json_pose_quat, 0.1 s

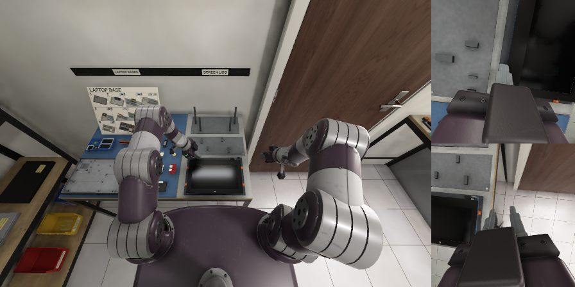R 434 -260 139, 52 14 -84, 26 -97 0, 30. L 488 100 35, 0 -45 -89, -100 1 0, 0. Base. Head 0 55. Camera 15 -1 844, 57 0 -82, 0 -100 0
{"right": {"position": [0.434, -0.260, 0.139], "rotation": [0.037, -0.952, -0.125, -0.276], "gripper": 0.030}, "left": {"position": [0.488, 0.100, 0.035], "rotation": [0.164, 0.683, -0.693, 0.165], "gripper": 0.000}, "base": [0.000, 0.000, 0.000], "head": [-0.001, 0.959]}

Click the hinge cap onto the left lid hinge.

{"left": {"position": [0.488, 0.099, 0.031], "rotation": [0.164, 0.682, -0.693, 0.165]}}
